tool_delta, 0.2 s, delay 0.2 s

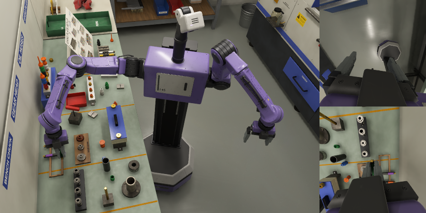R -392 1156 658, 8 97 -24, -95 0 -32, 11. L 533 1105 736, 0 100 0, -99 0 13, 94. Base. Camera 1351, 4 76 64, 100 -6 0

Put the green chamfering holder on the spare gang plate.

R522457504512501457489 L500500500 B500500500
